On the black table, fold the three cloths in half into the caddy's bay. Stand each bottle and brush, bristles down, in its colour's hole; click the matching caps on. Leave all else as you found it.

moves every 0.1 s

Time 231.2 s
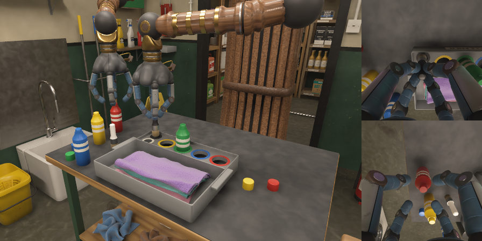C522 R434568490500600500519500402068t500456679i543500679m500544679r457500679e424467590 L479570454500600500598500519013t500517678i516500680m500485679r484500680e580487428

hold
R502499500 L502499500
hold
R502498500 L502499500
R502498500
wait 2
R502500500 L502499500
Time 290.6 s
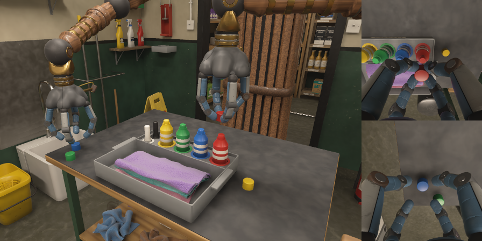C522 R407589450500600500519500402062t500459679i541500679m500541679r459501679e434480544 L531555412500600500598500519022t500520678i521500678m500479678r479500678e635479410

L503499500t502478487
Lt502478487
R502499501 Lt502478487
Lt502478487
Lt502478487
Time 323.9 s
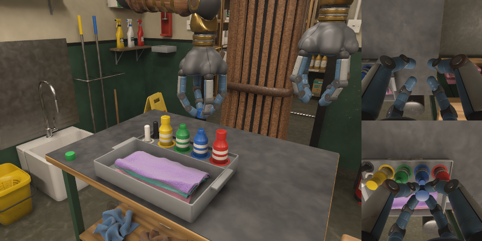C522 R518557422500600500519500402022t500480679i521501678m500522678r479500678e455472505 L591541408500600500598500519040t500530679i530500679m500470678r470500679e694467426

R499512501t503521487
R500513501t503521487
R500512501t503521487
R500511501t503521487
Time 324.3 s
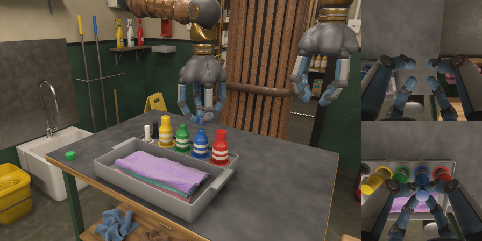C522 R518562422501600500519500402022t500480679i521501678m500522678r479500678e457475505 L591542408500600500598500519040t500530679i530500679m500470678r470500679e694467426

R499510501t503521487
R500507502t503521487
R500504502t503521487
R500503502t503521488
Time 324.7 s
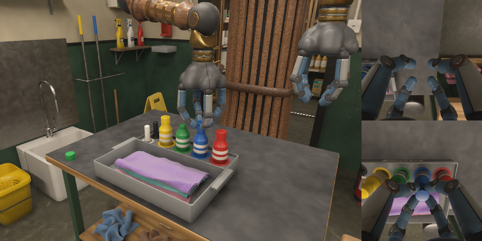C522 R517566422500600500519500402022t500480679i521501678m500522678r479500678e458476506 L591542408500600500598500519040t500530679i530500679m500470678r470500679e694467426

R500503502t503521488
R500503501t503521487
R500502501t503521487
R500502501t503521487
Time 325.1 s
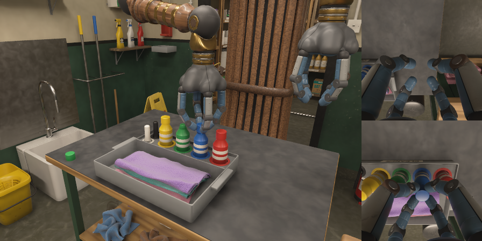C522 R518568422500600500519500402022t500480679i521500678m500522678r479500678e458477506 L591542408500600500598500519040t500530679i530500679m500470678r470500679e694467426

R499502501t503521487
R499502501t503521488e502497496
R500501502t503521488e502497496
R500501502t503521487e503501498
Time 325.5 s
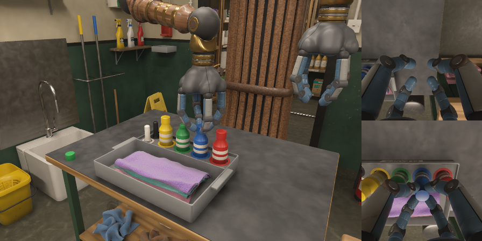C522 R517568421500600500519500402022t500480679i521501678m500522678r479500678e458477505 L591541408500600500598500519040t500530679i530500679m500470678r470500679e694467426

Rt503521487
Rt503521487
Rt503521487
Rt503521487
R499502502t503521487
R499504502t503521487
R500505502t503521488
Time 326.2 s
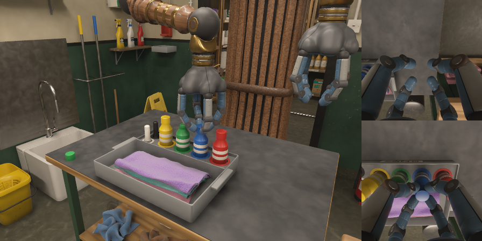C522 R518569422501600500519500402022t500481678i521501678m500522678r479500678e458477506 L591541409500600500598500519040t500530679i530500679m500470678r470500679e694467426

R500507502t503521488
R499508502t503521488 L499499501
R499509502t503521488
R500510501t500523486i469499480m499468480r530500481
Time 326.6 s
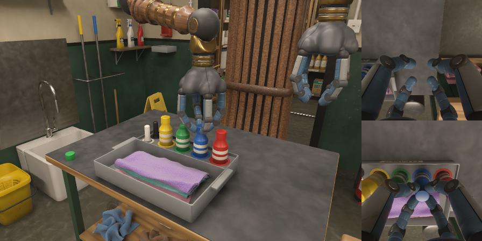C522 R518569422501600500519499402022t500480679i521501678m501522678r479500678e458478506 L591541409500600500598500519040t500530679i530500679m500470678r470500679e693467426

R500511501
hold
R499511502
hold
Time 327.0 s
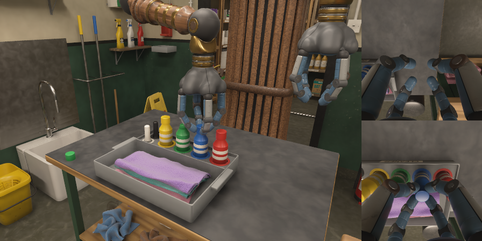C522 R518569422501600500519499402022t500480679i521501678m500522678r479499678e459478506 L591541409500600500598500519040t500530679i530500679m500470678r470500679e693467426

hold
R499508502
R500505502
R500502502
R500499502
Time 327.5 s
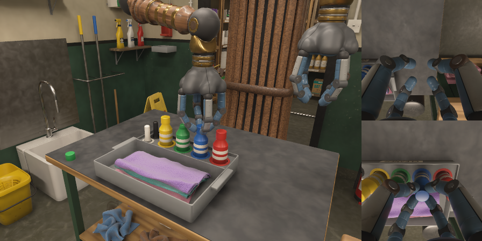C522 R518569422501600500519500402022t500480679i521501678m500522678r479499678e458478506 L591542408500600500598500519040t500530679i530500679m500470678r470500679e693467426

R499496502
R499494502
R500494502
hold
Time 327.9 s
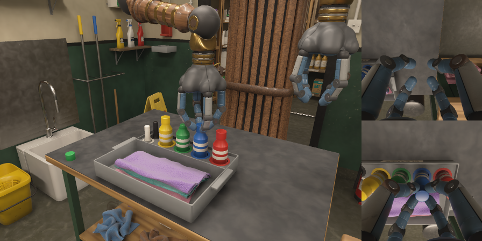C522 R517567422500600500519500402022t500480679i521502678m500522678r479499678e458477506 L591541408500600500598500519040t500530679i530500679m500470678r470500679e694467426

R500498501
hold
hold
R500500501
R500502502m501467479r531501480
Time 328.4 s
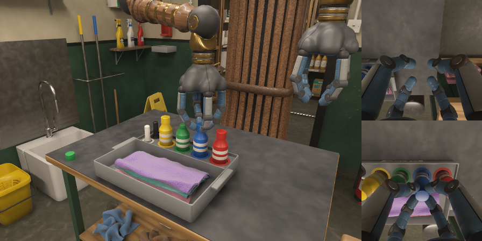C522 R517568421500600500519500402022t500480679i521502678m500522678r479499678e458477506 L591541408500600500598500519040t500530679i530500679m500470678r470500679e693467426

R500503502
R499502502
R500501501
hold
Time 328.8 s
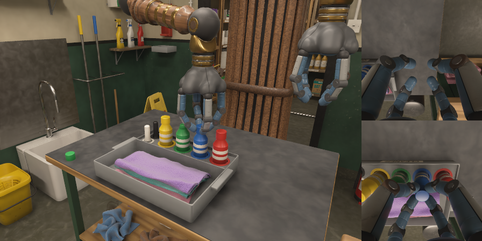C522 R517569422500600500519500402022t500480679i521502678m500522678r479499678e458478506 L591541408500600500598500519040t500530679i530500679m500470678r470500679e693467426

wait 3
Rt500517490i476498486m500475486r524501486
Rt500506497i491499496m500491496r509500496
Rt500499500i501500500m500501500r499500500
Rt500499500m500501500
Rt500499499i501500499m500502499r499500499
Rt500498499i502500499m500502499r498500499
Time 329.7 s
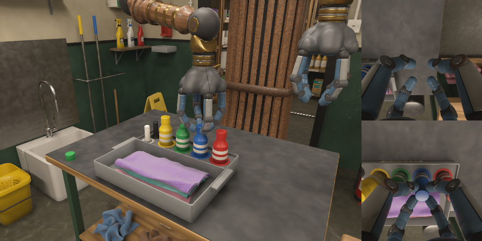C522 R518569422500600500519500402028t500478679i523501678m500525678r476499678e458478506 L591541408500600500598500519040t500530679i530500679m500470678r470500679e693467426

Rt500494500i505500500m500505500r495501500
Rt500490500i509499500m500508500r491501500
Rt500493500i506499501m500505501r494501501
Rt500497500
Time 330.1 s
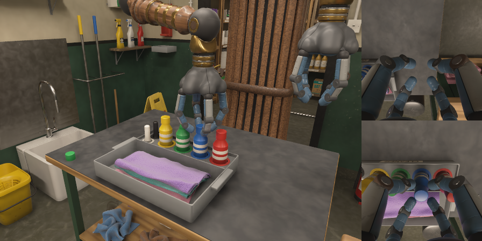C522 R518569421500600500519500402043t500469679i531501679m500531679r469500679e458478506 L591541408500600500598500519040t500530679i530500679m500470678r470500679e693467426

hold
R499499502
hold
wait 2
R500494501e500494496
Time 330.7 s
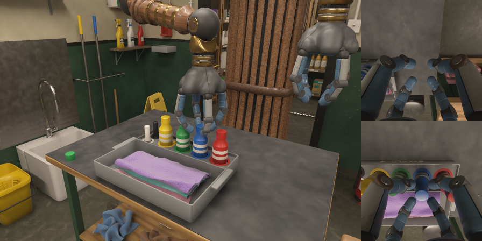C522 R517569422500600500519500402043t500469679i531501679m500531679r469500679e458478506 L591541408500600500598500519040t500530679i530500679m500470678r470500679e693467426

R500487501
R499481502
R496479503
R481483503
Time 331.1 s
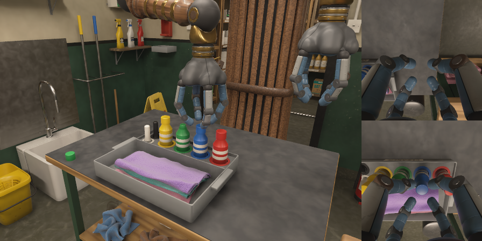C522 R517562422500600500519500402043t500469679i531501679m500531679r469500679e456474506 L591541408500600500598500519040t500530679i530500679m500470678r470500679e693467426

R465491505
R456498507e483494515
R453502507
R452503507
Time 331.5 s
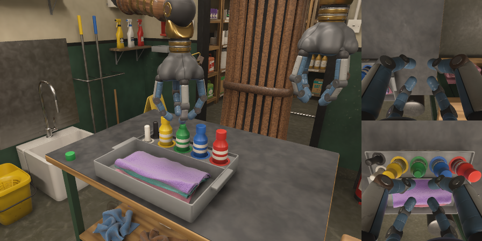C522 R499560424500600500519500402043t500469679i531501679m500531679r469500679e448472514 L591541408500600500598500519040t500530679i530500679m500470678r470500679e693467426

R453503506
R453503506e488496515
R454503507500500501500e489495513
R453502507e490497513
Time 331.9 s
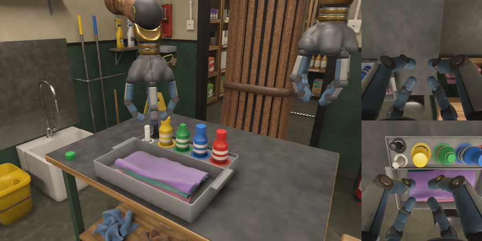C522 R479562426500600500519500402043t500469679i531501679m500531679r469500679e442471522 L591541408500600500598500519040t500530679i530500679m500470678r470500679e694467426

R453503507e491499513
R452503506e492497512
R453503506
R453503507
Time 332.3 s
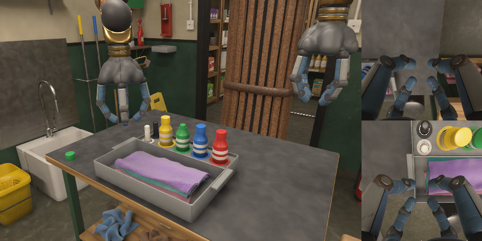C522 R457564428500600500519500402043t500469679i531501679m500531679r469500679e437470528 L591541408500600500598500519040t500530679i530500679m500470678r470500679e694467426

R454503507
R453503507e497498505
R453503507e498497502
R454505506e500499500
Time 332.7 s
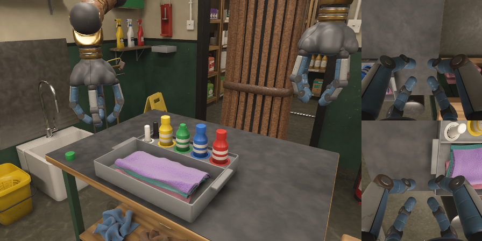C522 R437565430500600500519500402043t500469679i531501679m500531679r469500679e435469532 L591541408500600500598500519040t500530679i530500679m500470678r470500679e694467426

R455508506e502502498
R459516506e506508494
R464525505e510511490
R469531505e513513486
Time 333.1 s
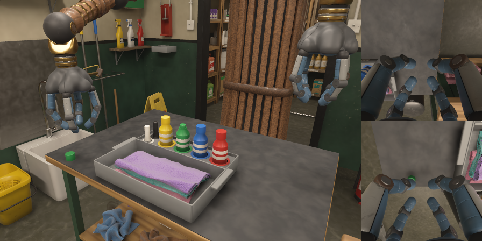C522 R419573432501600500519500402043t500469679i531501679m500531679r469500679e437472531 L591541409500600500598500519040t500530679i530500679m500470678r470500679e694467426

R472531504
R482530504
R492527502
R498524501
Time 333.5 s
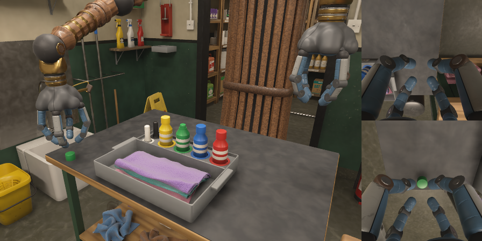C522 R410586433501600500519500402043t500469679i531501679m500531679r469500679e443478525 L591541408500600500598500519040t500530679i530500679m500470678r470500679e694467426

R501521501
R501517502
R501513501
R500510501
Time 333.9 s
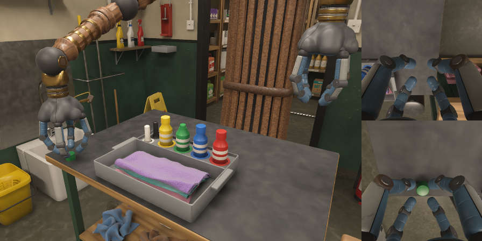C522 R410594433500600500519500402043t500469679i531501679m500531679r469500679e447482522 L591541408500600500598500519040t500530679i530500679m500470678r470500679e694467426

R501510501
R501507502
R501505502
hold
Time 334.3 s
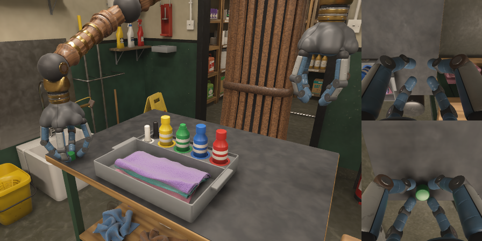C522 R410598433500600500519500402043t500469679i531501679m500531679r469500679e450484519 L591541408500600500598500519040t500530679i530500679m500470678r470500679e694467426

hold
hold
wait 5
Rt500505500i495499500m500495500r505500500
R501498502
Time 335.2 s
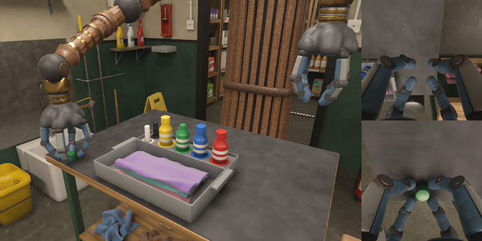C522 R410599433500600500519500402041t500470679i530500679m500530679r470500679e450484519 L591541408500600500598500519040t500530679i530500679m500470678r470500679e694467426

Rt500505500i495500500m500495500r505500500
Rt500505500i495500500m500494500r505500500
Rt500505500i495500500m500495500r505500500
Rt500505500i495500500m500494500r505500500
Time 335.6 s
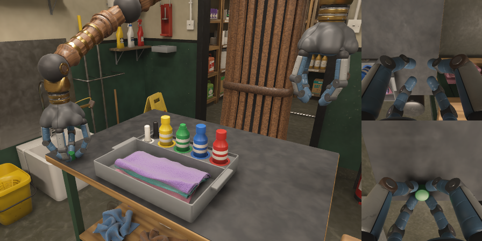C522 R410598433500600500519500402027t500477679i524500679m500524679r476500679e450484519 L591541408500600500598500519040t500530679i530500679m500470678r470500679e694467426

Rt500501500i494500500m500499500r505500500
Rt500504498i493500497m500492497r507500497
Rt500513493i481500489m500480489r519500489
Rt500521487i470500480m500469480r529500480
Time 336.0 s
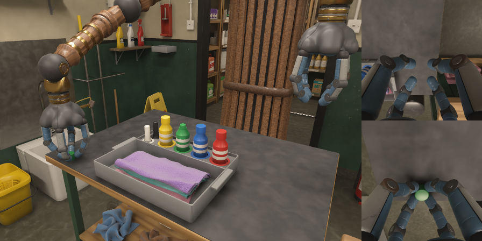C522 R410598433500600500519500402023t500479679i521500679m500522679r479499679e450484519 L591541408500600500598500519040t500530679i530500679m500470678r470500679e694467426

Rt500522486i468500478m500467478r532501478
Rm500468479
Rr530501480
hold
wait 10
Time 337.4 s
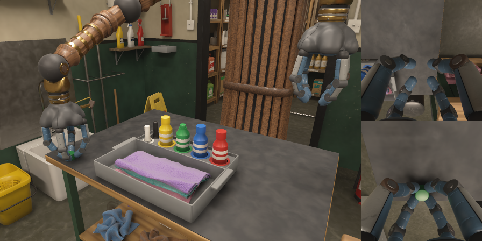C522 R410598433500600500519500402022t500480678i521500679m500521679r479500678e450484519 L591541408500600500598500519040t500530679i530500679m500470678r470500679e694467426

R501494501
R501487502
R500480502e491489504
R500476503e489487505
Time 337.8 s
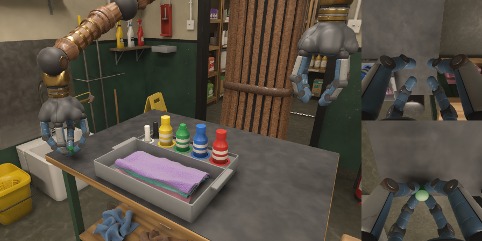C522 R410592433499600500519500402022t500480678i521500679m500521679r479500678e446481522 L591541408500600500598500519040t500530679i530500679m500470678r470500679e694467426

R502475502e491488505
R505475502
R516473500
R526469500
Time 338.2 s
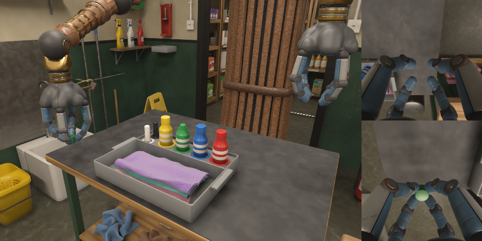C522 R415581432499600500519500402022t500480678i521500679m500521679r479500678e440476528 L591541408500600500598500519040t500530679i530500679m500470678r470500679e694467426

R534469500
R537471499e493489505
R538471499e494487501
R538471499e496488499
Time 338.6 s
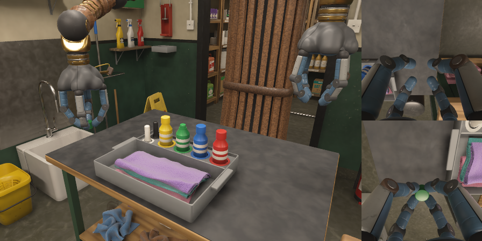C522 R430568432499600500519500402022t500480678i521500679m500521679r479500678e435470533 L591541409500600500598500519040t500530679i530500679m500470678r470500679e694467426

R538471498e498491497
R539473498e499491495
R541477499e500491494
R543482500
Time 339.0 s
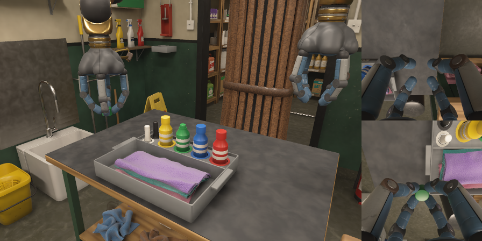C522 R448557431499600500519500402022t500480678i521500679m500521679r479500678e433466533 L591541408500600500598500519040t500530679i530500679m500470678r470500679e694467426

R546490500t500520488i468499478m500468478
R547495500
R547498501e508504487
R547498501e509502485
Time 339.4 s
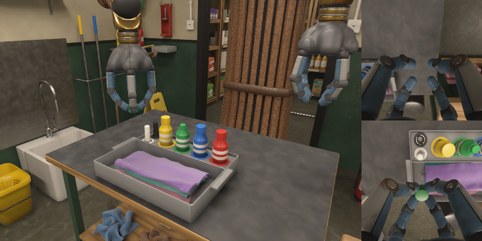C522 R469555431499600500519500402022t500479678i521500679m500521679r479500678e435466530 L591541408500600500598500519040t500530679i530500679m500470678r470500679e694467426

R547497501e510503484
R547497502e511505484
R547498502e512505482
R546497501e513505482
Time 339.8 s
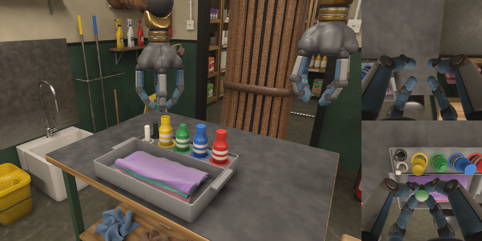C522 R489554431499600500519500402022t500479678i521500679m500521679r479500678e440468523 L591541408500600500598500519040t500530679i530500679m500470678r470500679e694467426

R542498501e514505482
R536500501e513505484
R524502501e510505489
R514503502e507504493
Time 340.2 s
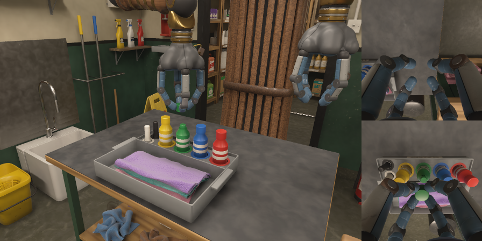C522 R503555431499600500519500402022t500479678i521500679m500521679r479500678e445470517 L591541408500600500598500519040t500530679i530500679m500470678r470500679e694467426

R506502502
hold
hold
hold
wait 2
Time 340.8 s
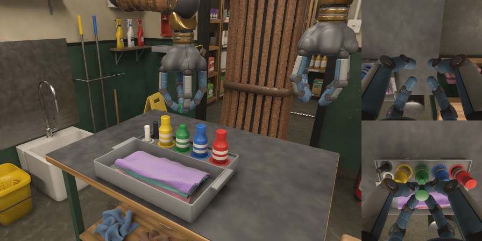C522 R504555431500600500519500402022t500479678i521500679m500521679r479500678e445470516 L591541408500600500598500519040t500530679i530500679m500470678r470500679e694467426

R499499501
hold
hold
hold
R500503502
